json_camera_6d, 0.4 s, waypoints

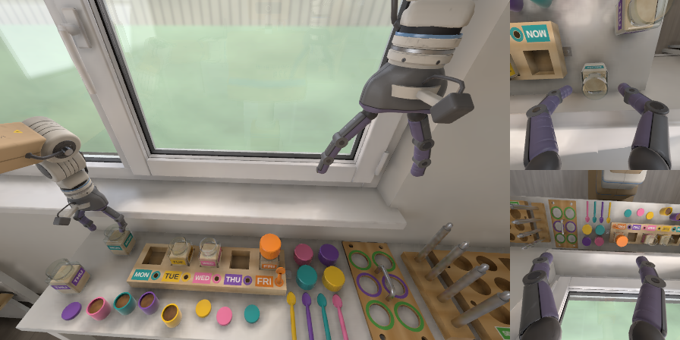R 181 -5 325, 0 79 61, -100 -3 4, 126, tips 0 -74 146, 0 74 147. L -438 170 611, 0 79 61, -100 -3 4, 71, tips 0 44 146, 0 -44 147. Base. Camera 642, 0 -79 -61
{"right": {"position": [0.181, -0.005, 0.325], "rotation": [-0.047, 0.612, -0.790, -0.999, -0.028, 0.037], "gripper": 0.126, "thumb": [0.000, -0.074, 0.146], "index": [0.000, 0.074, 0.147]}, "left": {"position": [-0.438, 0.170, 0.611], "rotation": [-0.050, 0.613, -0.789, -0.999, -0.034, 0.037], "gripper": 0.071, "thumb": [0.000, 0.044, 0.146], "index": [0.000, -0.044, 0.147]}, "base": [0.000, 0.000, 0.000]}

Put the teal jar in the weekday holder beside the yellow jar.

{"right": {"position": [0.182, -0.005, 0.326], "rotation": [-0.047, 0.613, -0.789, -0.999, -0.029, 0.037], "gripper": 0.126, "thumb": [0.000, -0.074, 0.146], "index": [0.000, 0.074, 0.147]}, "left": {"position": [-0.436, 0.170, 0.610], "rotation": [-0.050, 0.613, -0.789, -0.999, -0.034, 0.037], "gripper": 0.071, "thumb": [0.000, 0.044, 0.146], "index": [0.000, -0.044, 0.147]}, "base": [0.000, 0.000, 0.000]}
